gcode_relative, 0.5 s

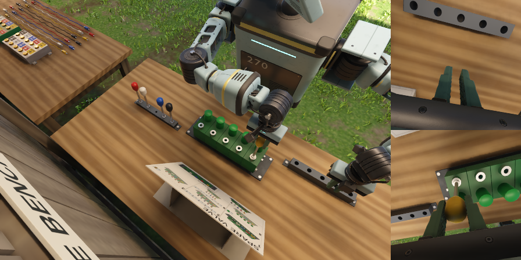R 402 129 233, -1 2 -100, -2 -100 -2, 30. L 373 408 170, 0 -1 -100, 1 100 -1, 14. Base. Camera 811 170 904, -41 -33 -85, -59 81 -3

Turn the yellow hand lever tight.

T1 G91 G1 X0.0 Y0.0 Z0.0 A-0.9 B0.3 C-61.2 S0.0
